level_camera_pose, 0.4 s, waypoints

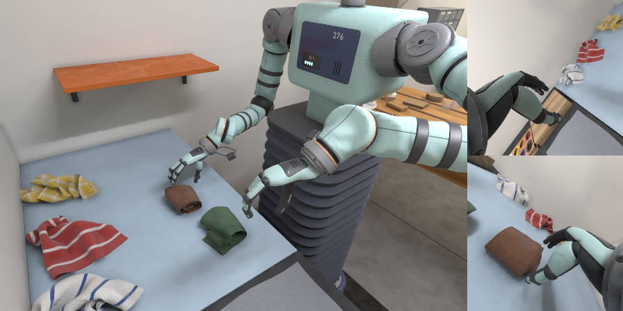R -136 549 712, -28 94 -18, -79 -34 -51, 69, tips 12 -1 104, 18 80 106, 3 80 105. L 68 348 375, -24 97 -8, 91 25 32, 52, tips 12 -7 105, 18 -71 106, 4 -72 105. Base. Camera 1414, 2 53 85, 100 -3 0
R466637428472594482421466449069t500500500i500500500m500500500 L517587344476597492591525532052t500500500i500500500m500500500 B500500500

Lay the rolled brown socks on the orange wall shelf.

R471640421470594482420465451068i500499500m500499500 Li500501500
